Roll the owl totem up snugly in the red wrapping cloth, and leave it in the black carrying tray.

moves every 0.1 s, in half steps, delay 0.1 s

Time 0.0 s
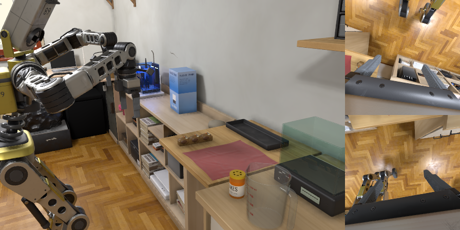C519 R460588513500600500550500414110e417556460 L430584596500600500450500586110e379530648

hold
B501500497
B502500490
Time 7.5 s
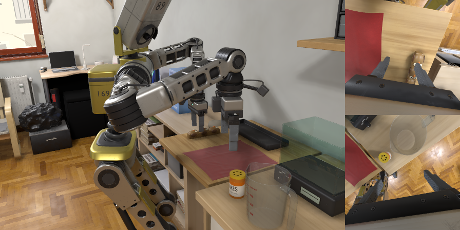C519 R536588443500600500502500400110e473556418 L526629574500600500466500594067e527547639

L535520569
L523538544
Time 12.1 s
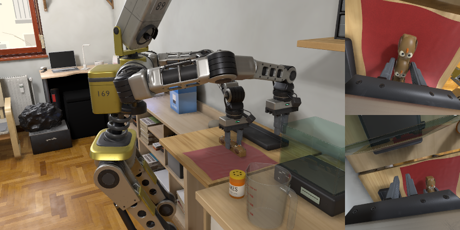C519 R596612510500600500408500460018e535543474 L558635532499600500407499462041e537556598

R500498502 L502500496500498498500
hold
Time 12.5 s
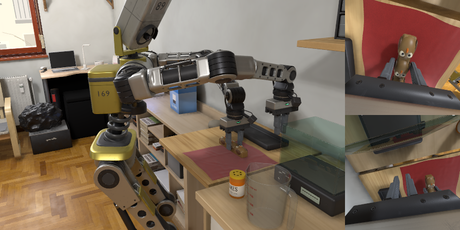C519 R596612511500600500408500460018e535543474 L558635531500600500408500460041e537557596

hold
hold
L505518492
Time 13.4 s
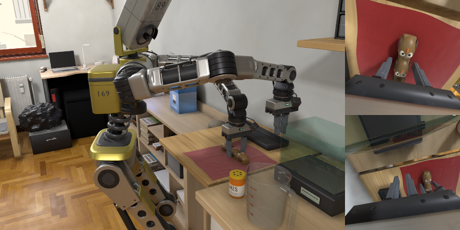C519 R596612511500600500408500460018e535543474 L560642529500600500408500460058e537562593

hold
hold
L497462510
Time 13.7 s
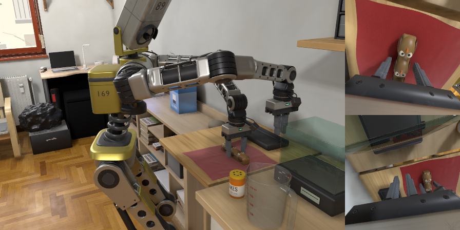C519 R596612511500600500408500460018e535543474 L560642529500600500408500460058e537562593

R498504502502500500500 L496428522500500498486
R493530518510500505500 L511442547494500498500
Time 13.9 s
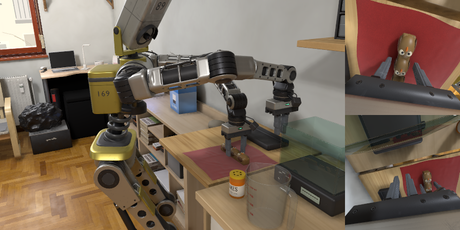C519 R596612510500600500408500460018e535543474 L559638530500600500408500460058e537559594

R488558531519500509500 L525476568488500495486
R488570535521500510500 L537496579486500495500
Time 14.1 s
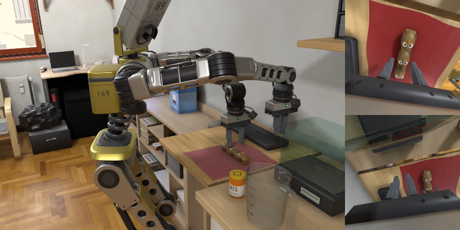C519 R595615512499600503408500460018e536545474 L560631534501600498408500460044e537555601

R486566531518500507500 L539502579486500495488
R488560529510500503500 L539510577486500495500
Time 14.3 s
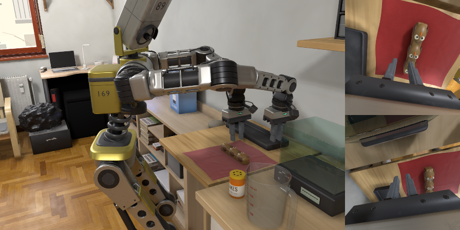C519 R594623516495599511408500460018e537550474 L564630543503600493408500460030e537554611

R490556527504500500500 L539520571488500495500e485514569
R492550524 L536536553492500497500e491520537
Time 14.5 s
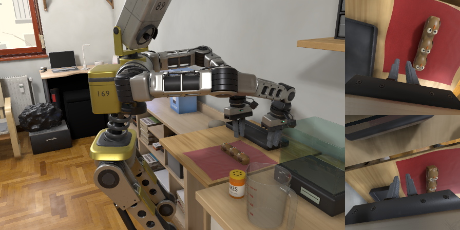C519 R592630519493599515408500460018e537555474 L568631552506599487408500460018e535555621

R495544518 L532544532
R497530510 L521532517
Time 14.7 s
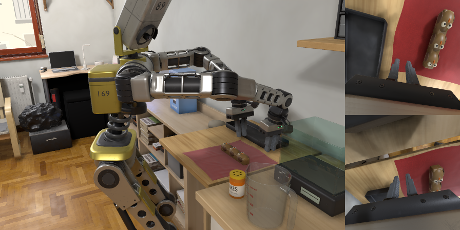C519 R591635522493598516409500460018e538558476 L572635558507598484408500460018e534557626

R498514506 L509514509
L502504502
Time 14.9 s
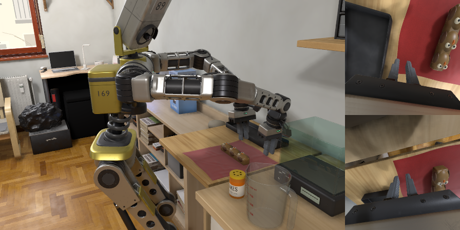C519 R591639523493598516408500460018e538560477 L575639560506598484408499460018e534560626

hold
hold
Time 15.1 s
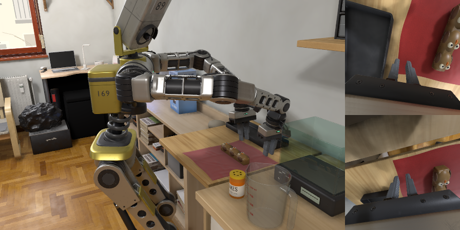C519 R591639524493598516408500460018e538560477 L575639561507598484408500460018e534560626

R500500500
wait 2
R502512500 L502512500
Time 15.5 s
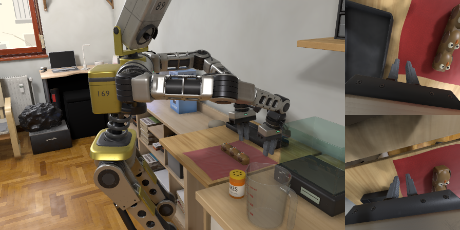C519 R591640524493598516408500460018e538560477 L575640560507598484408500460018e534560626

R502524500 L504524502
R502522500 L504522502
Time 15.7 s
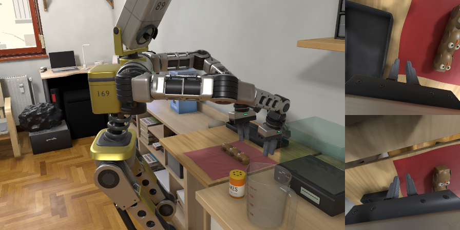C519 R591640524493598516408500460018e538561478 L575640560507598484408500460018e534560625

R502514500 L502514500
R500508500 L500508500
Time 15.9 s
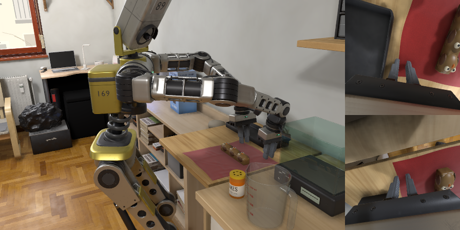C519 R591643524493598516408500460018e538563479 L576643561507598484408500460018e534562625

R500508500 L500508500
hold
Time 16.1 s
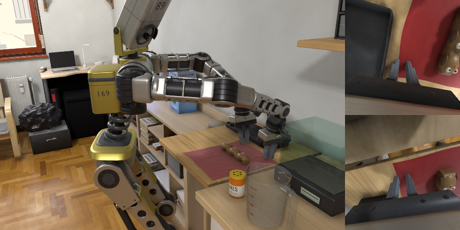C519 R591644524493598516409500460018e538563479 L576644561507598484408500460018e534563625

hold
R498506500500500500496 L498506500500500500495
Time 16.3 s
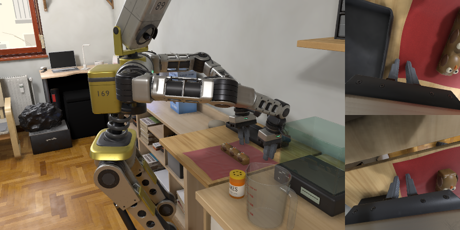C519 R591644524493598516408500460018e538563479 L576644561507598484408500460018e534563625

R498508500500500500491 L498508500500500500491
R496508498 L498508500
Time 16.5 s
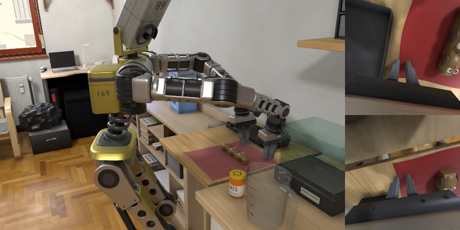C519 R591644524494599516408501460018e538563479 L576644561507598484408500460013e534563625

R496508498500500502497 L496508500500500502497
R496508498
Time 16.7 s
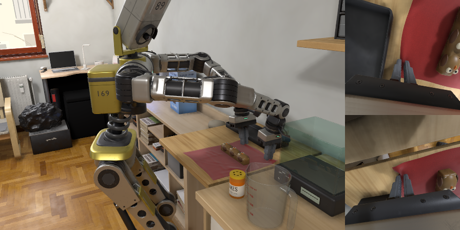C519 R591644524494598516408501460008e538563478 L576644560507598484408500460009e534563625

R496508498 L496508500502500500495
L494508500
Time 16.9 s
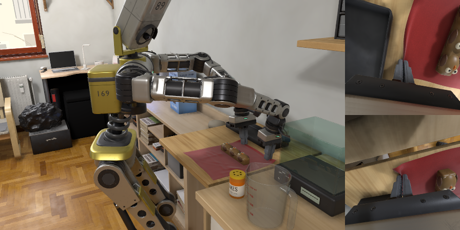C519 R591644524494598516408501460004e538563478 L575644560507598484408500460002e534563625

R494508498 L494508500500500502500
hold
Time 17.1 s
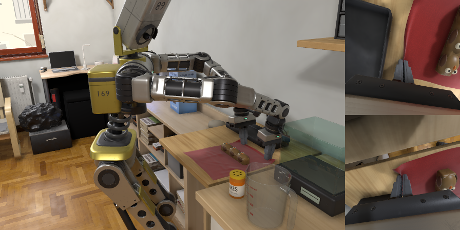C519 R591644524494598516408501460004e538563478 L575644560508598484408501460002e535563625

hold
hold
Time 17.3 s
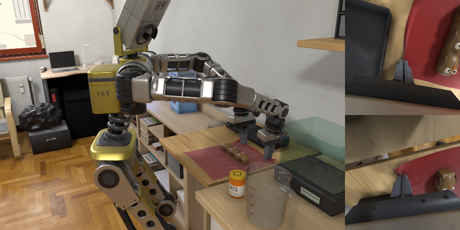C519 R590644524494598516408501460004e538563478 L575644560508598484408500460002e534563625

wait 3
R477480488 L472480492
R455452479e486444445 L449452480e499484508
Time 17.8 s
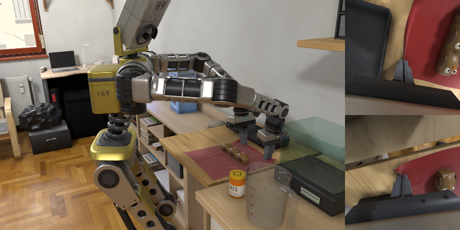C519 R589644523493598516409500460004e538563478 L574644560507598484408500460002e534563625

R446440474 L440438474
R438450474 L434450473e498446500
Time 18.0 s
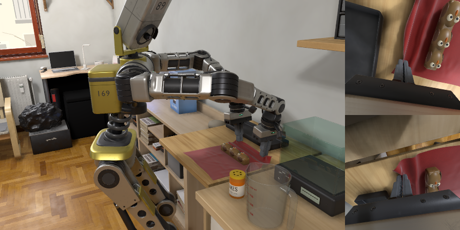C519 R584638521493598516408500460004e537557472 L568637557507598484408500460002e534560627

R432466469 L432468471
R430480467 L428482469
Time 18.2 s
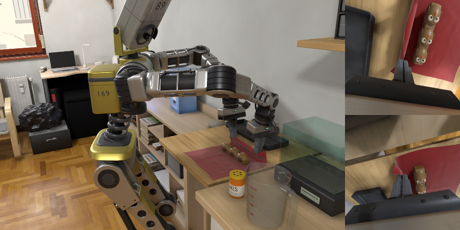C519 R577633518493598516408501460004e534551464 L561633554507598484408500460002e534555627

R436494471 L434496471
R444506476 L444510476
